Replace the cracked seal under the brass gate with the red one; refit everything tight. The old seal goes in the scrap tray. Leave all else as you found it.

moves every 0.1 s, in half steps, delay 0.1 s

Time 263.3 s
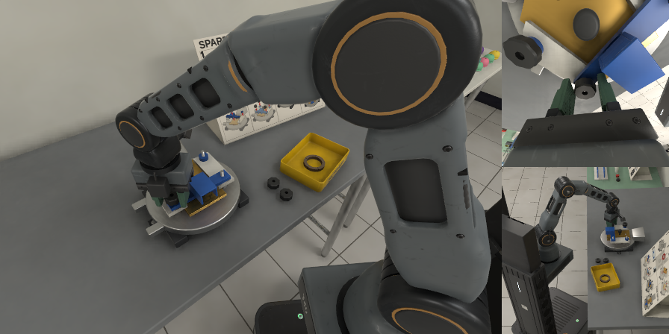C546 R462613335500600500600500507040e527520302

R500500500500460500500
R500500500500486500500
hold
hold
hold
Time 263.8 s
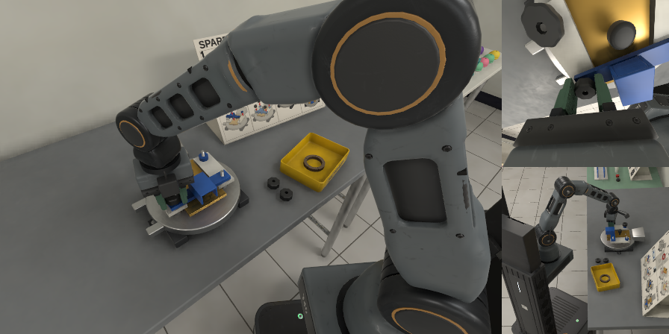C546 R462613335500600500591500540031e527520302

R500500500500510500500
R500500500500550500500
R500500500500594500500
R500500500500616500500
R500500500498618501500
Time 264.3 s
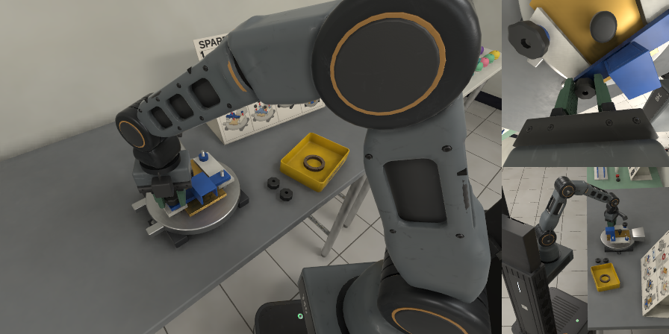C546 R462613335500600500599500516030e527520302

R500500500498622501500
R500500500498620501500
R502500499498620501500
R502500499498622501500
R502500499499622503500
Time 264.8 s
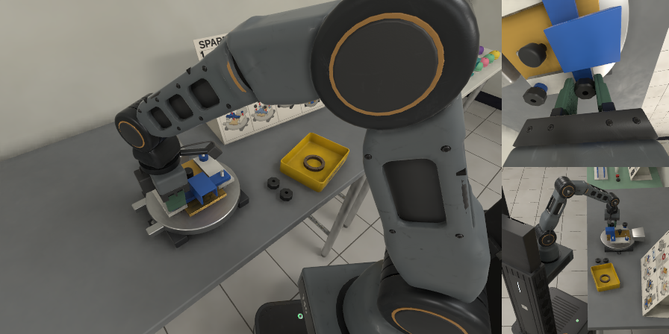C546 R462613335501600500558500419030e527520302

R502500499499618503500
R502500499498620501500
R502500499498620501500
R501500497498618501500
R501500497499620503500
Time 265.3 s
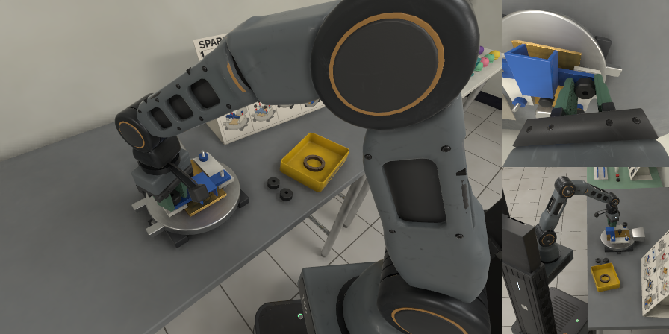C546 R462613335501600500441501419030e527520302

R501500497499620503500
R501500497499620503500
R501500497499620503500
R501500497499620503500
R499500498499620503500
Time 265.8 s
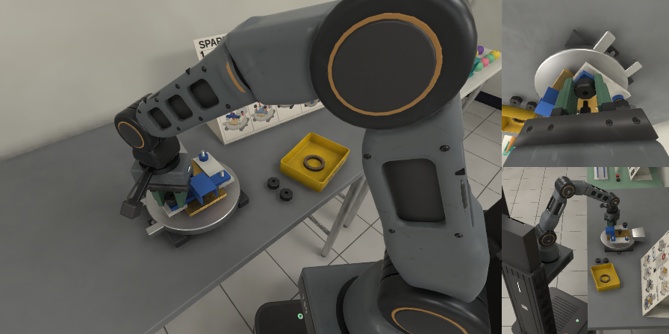C546 R462613335501600500402501517030e526520302

R499500498499620503500
R499500498499620504500
R499500498501614502500
R499500498501572502500
hold
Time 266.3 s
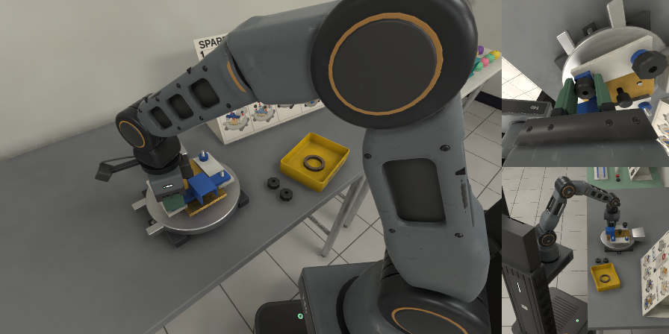C546 R462614335501600500471501596030e527520302

hold
R500500500501500502500
R500500500501500502515
R499500498501500502509
hold
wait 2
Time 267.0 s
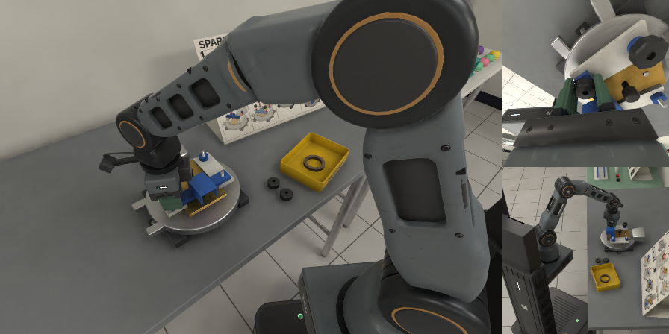C546 R462614335500600500482501598032e527520302

hold
R501498502500490500500
R500498500500450500500
R500500500500406500500
R500500500502386499500
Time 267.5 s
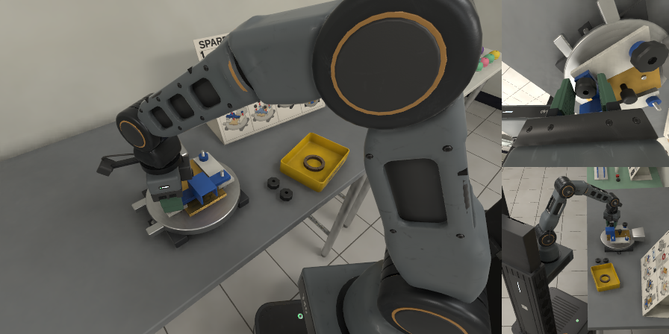C546 R462613335500600500467500594039e527520302

R500500500502382499500
R500500500500380500500
R500500500500380500500
R500500500500380500500
R500500500502380499500
